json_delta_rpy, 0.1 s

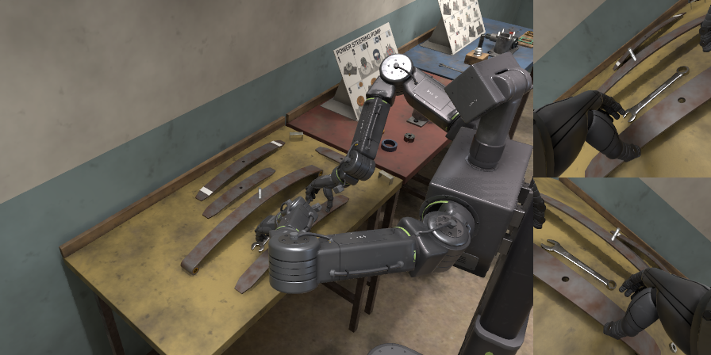R 450 -49 77, 2 11 -99, 99 -16 0, 54, tips 13 6 105, 18 72 106, 3 73 105, -10 73 102, -23 75 92. L 482 149 77, -2 -11 -99, -99 16 0, 54, tips 13 -6 105, 18 -72 106, 3 -73 105, -10 -73 102, -23 -75 92. Base. Camera 8 985 1038, 41 -68 -61, -85 -52 1

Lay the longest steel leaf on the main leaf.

{"right": {"position": {"x": 0.0, "y": -0.8, "z": -5.4}}, "left": {"position": {"x": 0.1, "y": -0.5, "z": -5.3}}}
